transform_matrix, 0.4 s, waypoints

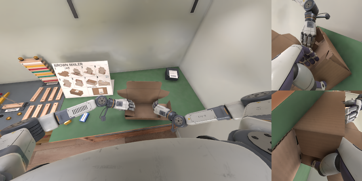R 420 -227 46, 85 -15 -51, 18 98 0, 0, tips 16 39 124, 21 50 126, 4 51 125, -12 50 120, -28 49 109. L 410 0 59, 13 -37 -92, 23 91 -34, 55, tips 14 -11 125, 21 -82 125, 4 -81 125, -12 -82 121, -27 -84 109. Base. Head -9 54. Camera 121 -10 705, 58 -9 -81, -15 -99 0
right matrix: -0.497 0.182 0.848 0.420 0.096 0.983 -0.154 -0.227 -0.862 0.005 -0.507 0.046; gripper: 0.000; thumb: 0.016 0.039 0.124; index: 0.021 0.050 0.126; middle: 0.004 0.051 0.125; ring: -0.012 0.050 0.120; little: -0.028 0.049 0.109
left matrix: -0.964 0.235 0.128 0.410 0.173 0.912 -0.371 0.000 -0.204 -0.336 -0.920 0.059; gripper: 0.055; thumb: 0.014 -0.011 0.125; index: 0.021 -0.082 0.125; middle: 0.004 -0.081 0.125; ring: -0.012 -0.082 0.121; little: -0.027 -0.084 0.109
base: 0.000 0.000 0.000
head: -0.150 0.950

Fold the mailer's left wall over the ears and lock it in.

right matrix: -0.511 0.170 0.843 0.420 0.086 0.985 -0.147 -0.227 -0.855 -0.002 -0.518 0.038; thumb: 0.023 0.079 0.100; index: 0.017 0.018 0.106; middle: 0.005 0.046 0.123; ring: -0.011 0.044 0.118; little: -0.027 0.049 0.109
left matrix: -0.946 0.241 0.216 0.409 0.173 0.940 -0.294 -0.003 -0.274 -0.241 -0.931 0.047; gripper: 0.040; thumb: 0.016 -0.015 0.125; index: 0.020 -0.081 0.125; middle: 0.004 -0.082 0.126
base: 0.000 0.000 0.001
head: -0.149 0.948
